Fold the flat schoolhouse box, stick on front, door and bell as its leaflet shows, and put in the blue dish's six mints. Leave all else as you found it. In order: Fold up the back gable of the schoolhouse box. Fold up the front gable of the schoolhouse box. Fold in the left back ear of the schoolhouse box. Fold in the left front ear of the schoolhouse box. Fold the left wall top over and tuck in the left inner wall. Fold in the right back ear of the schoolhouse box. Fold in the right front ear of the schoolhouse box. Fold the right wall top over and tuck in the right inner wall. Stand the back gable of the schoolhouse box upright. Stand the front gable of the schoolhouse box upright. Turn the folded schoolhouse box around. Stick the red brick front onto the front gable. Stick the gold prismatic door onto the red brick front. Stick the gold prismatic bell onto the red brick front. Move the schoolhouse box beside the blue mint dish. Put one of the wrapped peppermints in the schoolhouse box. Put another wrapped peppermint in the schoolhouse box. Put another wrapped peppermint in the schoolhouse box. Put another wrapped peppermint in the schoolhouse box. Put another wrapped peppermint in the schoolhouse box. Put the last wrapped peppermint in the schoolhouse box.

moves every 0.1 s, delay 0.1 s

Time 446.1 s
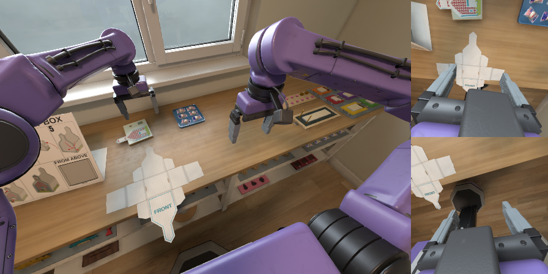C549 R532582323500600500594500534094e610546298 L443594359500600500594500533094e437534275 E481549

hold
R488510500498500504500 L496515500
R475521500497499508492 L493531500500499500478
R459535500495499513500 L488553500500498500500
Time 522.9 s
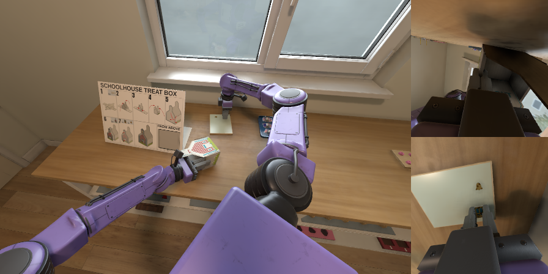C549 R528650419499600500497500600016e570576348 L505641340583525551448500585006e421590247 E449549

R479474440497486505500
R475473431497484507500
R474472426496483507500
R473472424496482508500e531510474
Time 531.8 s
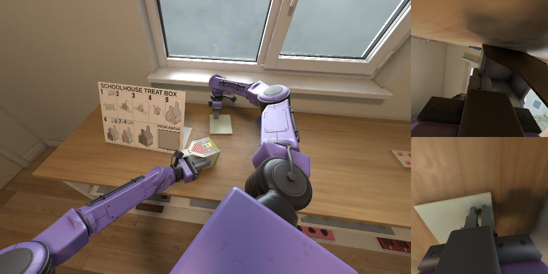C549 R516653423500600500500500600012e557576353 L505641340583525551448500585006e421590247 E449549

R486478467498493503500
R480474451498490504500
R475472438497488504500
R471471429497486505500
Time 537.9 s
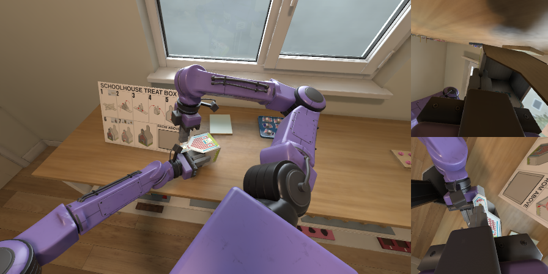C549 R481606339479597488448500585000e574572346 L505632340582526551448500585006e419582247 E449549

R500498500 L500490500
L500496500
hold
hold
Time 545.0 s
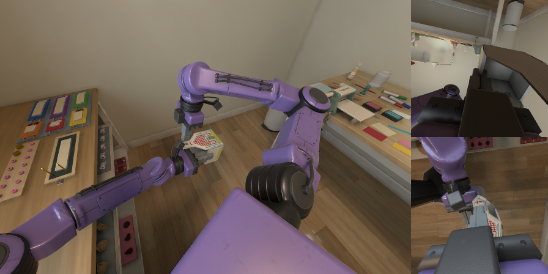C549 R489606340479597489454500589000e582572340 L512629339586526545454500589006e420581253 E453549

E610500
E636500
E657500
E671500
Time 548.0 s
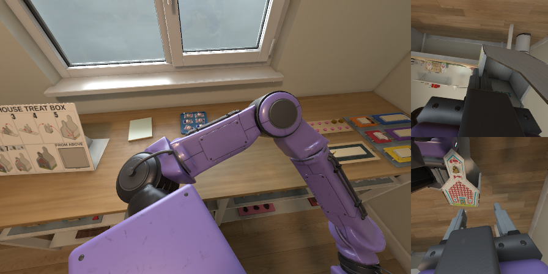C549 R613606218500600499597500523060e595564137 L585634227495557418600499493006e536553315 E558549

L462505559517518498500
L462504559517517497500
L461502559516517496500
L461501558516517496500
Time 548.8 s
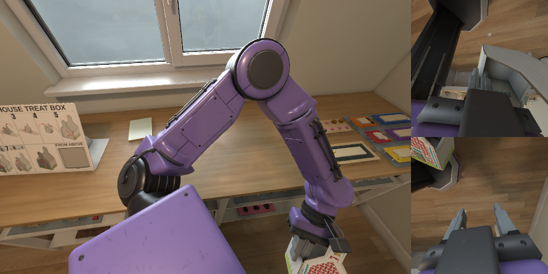C549 R612606218500600500597500523060e595564137 L561636262478582447591499459006e521532319 E558549

L461502558513516494500
L461502558512516494500
L461502559512516494500
L462503559511516494500
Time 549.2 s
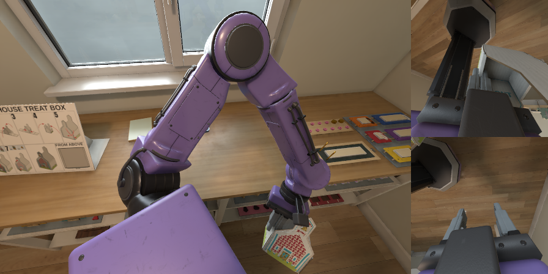C549 R612606218500600500597500523060e595564137 L550637280476589462583499445006e511525321 E558549

L462503559510516493500
L462503558509516493500e464485509
L463503559509515493500e462487510
L463503559509515493500
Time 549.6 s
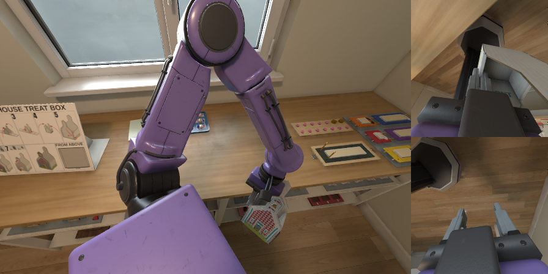C549 R612606218500600500597500523060e595564137 L538638298478594474573499432006e500520324 E558549

L463503559508515493500
L464503559507515493500
L464503559507515493500
L464504560507515493500e457498510
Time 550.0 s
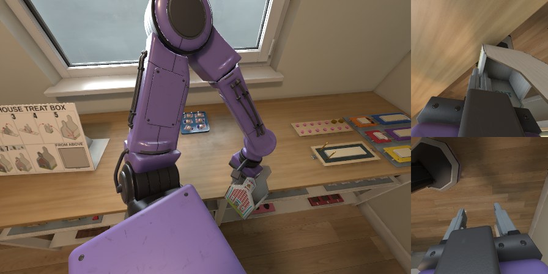C549 R612606218500600500597500523060e595564137 L527639316483597485562498421006e487518327 E558549

L465504560506515493500
L465504560505515493500
L466504561505515494500
L466504561505515494500
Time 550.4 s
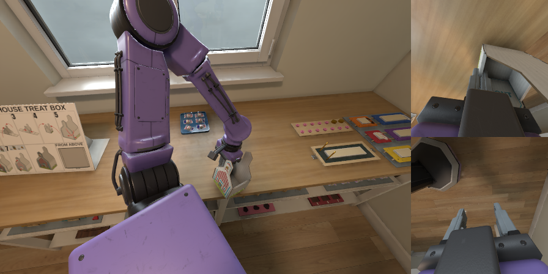C549 R612606218500600500597500523060e595564137 L516640334489599492549498413006e473519330 E558549

L466504561504515494500e471503501
L467504561504515494500e484499497
L467503562503514495500e494498497
L468503563503514496500e495502501
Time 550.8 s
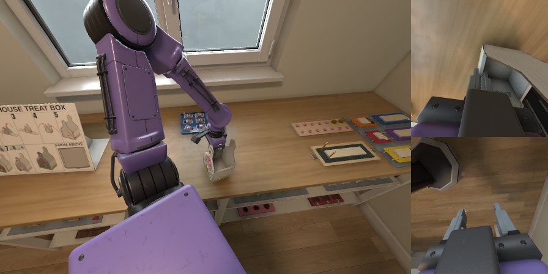C549 R612606218500600500597500523060e595564137 L506642353495600497534498406006e465519331 E558549

L469503563503514496500e493507507
L470504561502514497500e490511511
L474505552502512497500e492511512
L478506542501510498500e496511511
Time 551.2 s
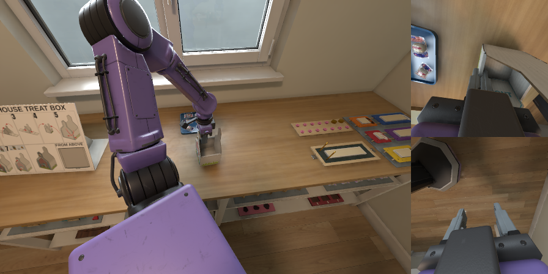C549 R612606218500600500597500523060e595564137 L497643371499600499520499402006e462522334 E558549

L486507527e502507508
L493506515e506504506
L497504506e506501503
L499502502501501500500
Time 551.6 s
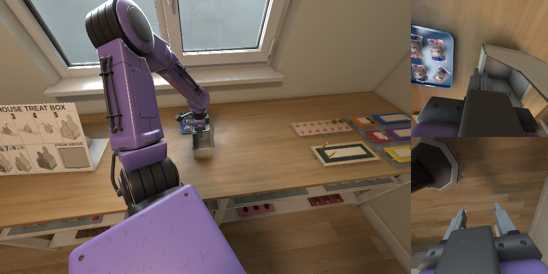C549 R612606218500600500597500523060e595564137 L493645378500600499515499401006e462524336 E558549

hold
L499502501500500501524
hold
R500500500
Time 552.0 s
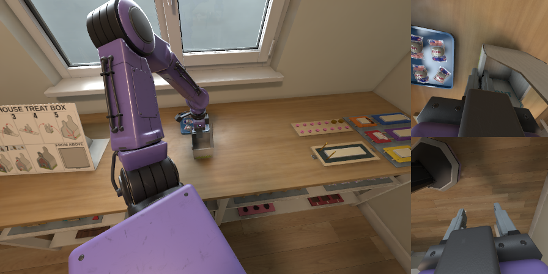C549 R612606218500600500597500523060e595564137 L493645378500600499514499401030e463524336 E558549

hold
hold
hold
hold
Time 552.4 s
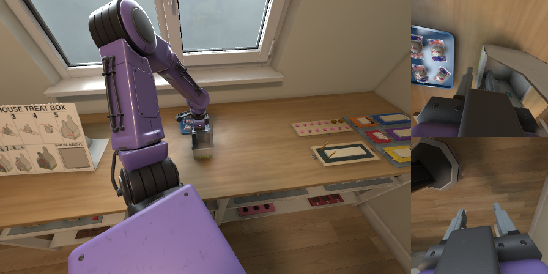C549 R612606218500600500597500523060e595564137 L493645378500600499515500401030e463524336 E558549

hold
L500493500e502495494
L499485500500500500494e505490489
L499479500e507485484
L499477500500500500485e509484483
L499483499e509488487
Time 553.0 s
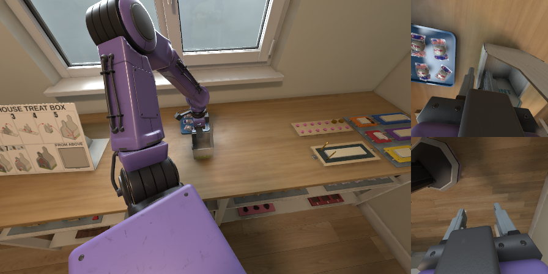C549 R612606218500600500597500523060e595564137 L493641378500600500515500401010e465521332 E558549

L499490500500500500493e508492491
L500498500e508496496
L500503500e509499500
L500507500e510501502
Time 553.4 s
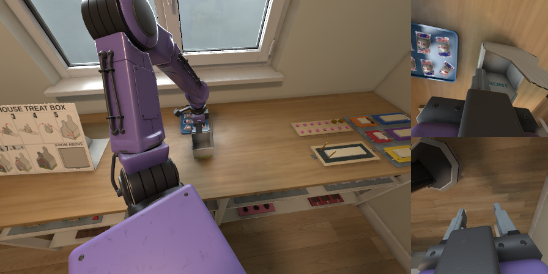C549 R612606218500600500597500523060e595564137 L493638378500600500515500401000e468519330 E558549

L500508500e510501503
Le508501503
hold
hold
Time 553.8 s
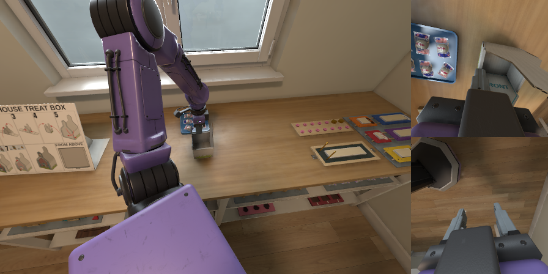C549 R612606218500600500597500523060e595564138 L493639378500600500515500401000e470519331 E558549

hold
L499496505e502499498
L498488512e505497496
L497483527e510500499
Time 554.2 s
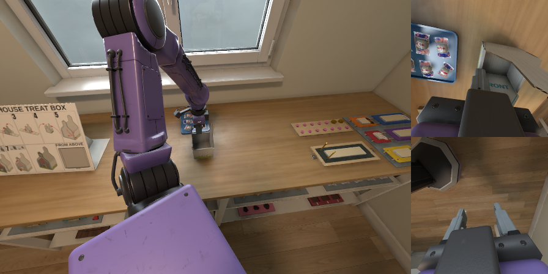C549 R612606218500600500597500523060e595564137 L493639379500600500515500401000e471519331 E558549

L498483540500500500528e511506508
L499493554
L501505564500500500539
L501517570
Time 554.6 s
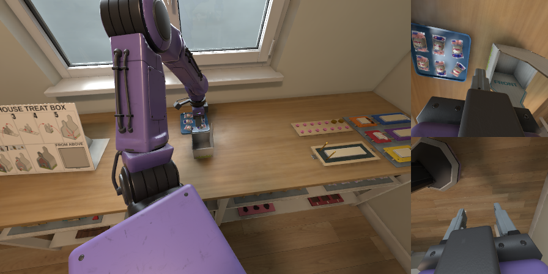C549 R612606218500600500597500523060e595564137 L492634391500600500515500401000e473523336 E558549

L501524570
L500526559
L500523546
L500516528
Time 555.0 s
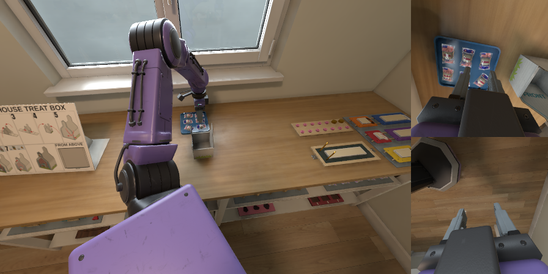C549 R612606218500600500597500523060e595564137 L492641411500600499514499401039e475537348 E558549

hold
hold
hold
hold
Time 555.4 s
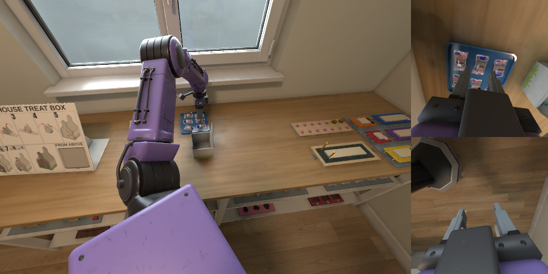C549 R612606218500600500597500523060e595564137 L492644416500600499515499401039e475541350 E558549

hold
L501508500500503500500
L502515499500506500500
L502522498500507500500
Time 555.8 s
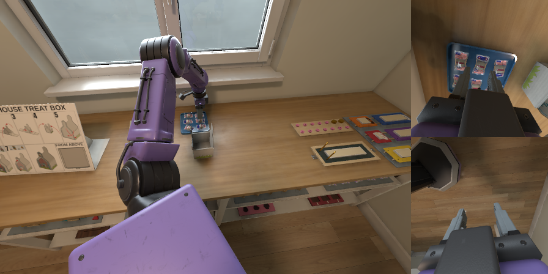C549 R612606218500600500597500523060e595564137 L492645416500600500513500401039e475542351 E558549

L502524499
L501523499500503500500
L500520500
L500513500
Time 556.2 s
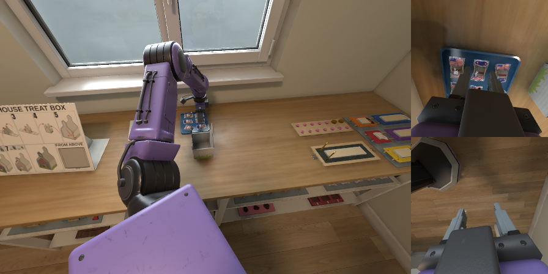C549 R612606218500600500597500523060e595564137 L493652416500600499508499400039e476546352 E558549

hold
hold
hold
L500500499500500499461
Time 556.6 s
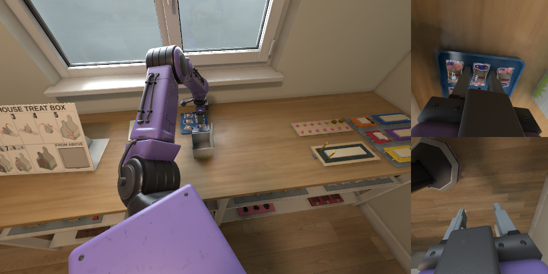C549 R612606218500600500597500523060e595564137 L493655416500600499508500400039e476547353 E558549

L500500500
hold
hold
hold
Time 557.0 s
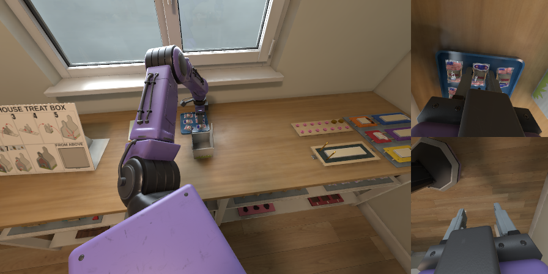C549 R612606218500600500597500523060e595564137 L493655416500600499508499400031e476547353 E558549

hold
L500492499
L500483496
L500472488
L499465476500498501500
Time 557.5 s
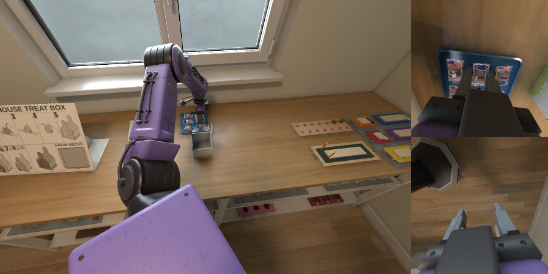C549 R612606218500600499597500523060e595564137 L493651415501600500508500400031e475544351 E558549

L498460459500497501500
L497459444500496501500
L497461434500495500500
L498466429499495500500
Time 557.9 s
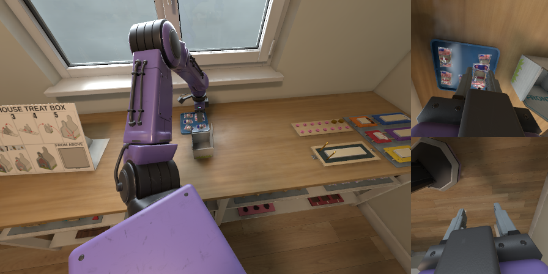C549 R612606218500600499597500523060e595564137 L493639401500600501511501401031e474528341 E558549

L500474429e508456449
L503484432e517464452
L505494436e523472457
L506502441499499500500
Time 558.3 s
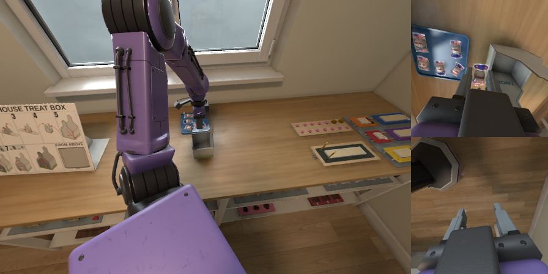C549 R612606218500600499597500523060e595564137 L494632380500600501514500401031e477515326 E558549

L506513450
L505523460
L503534473
L502540484
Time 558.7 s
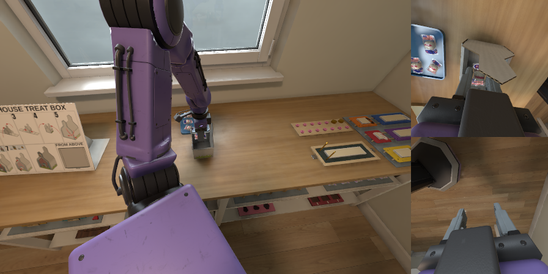C549 R612606218500600500597500523060e595564137 L495638366500600500515500401031e481513322 E558549

L501540492
L500535496
L500524498
L500513498500500500510
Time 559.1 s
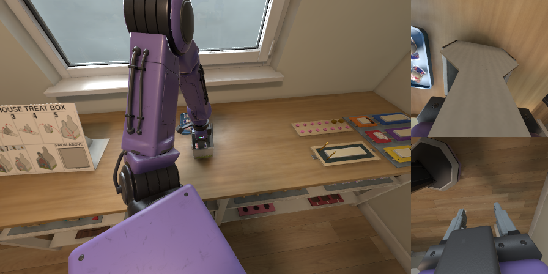C549 R612606218500600500597500523060e595564137 L496649364500600499515499401031e484519329 E558549

L500504499500500500506
hold
hold
hold
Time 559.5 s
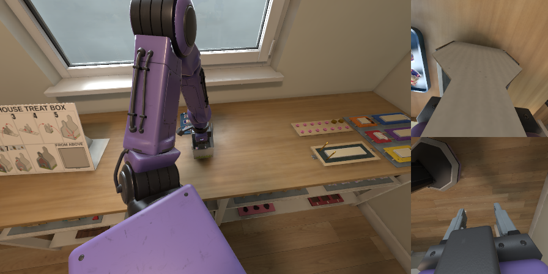C549 R612606218500600500597500523060e595564137 L496650364500600499515499401037e484519330 E558549

hold
L500488501
L500476502
L499461507
L498455513
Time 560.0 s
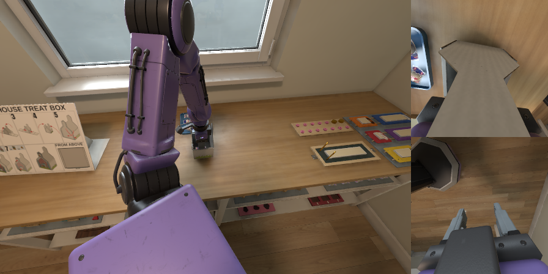C549 R612606218500600500597500523060e595564137 L496645364500600500515500401037e483516326 E558549

L496458528
L493467544
L487482559
L481495569500499500500
